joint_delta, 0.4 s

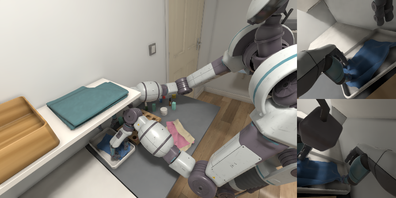R joints 66 19 -45 81 51 -46 -11, 863 62 110, 23 24 -94, 65 69 34, 54, tips 21 21 153, 30 95 154, 6 95 155. L joints 43 7 -22 100 -23 -106 67, 716 171 39, 0 0 -100, -56 -83 0, 35, tips 21 -30 153, 30 -86 155, 5 -86 155. Torso joints 483. Base. Camera 358 603 755, 27 -78 -57, -96 -27 -9

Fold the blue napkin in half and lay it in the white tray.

R500500500500500500500501t500500500i500500500m500500500 L498499499499499503502503t500502500i500498500m500499500 B500500500
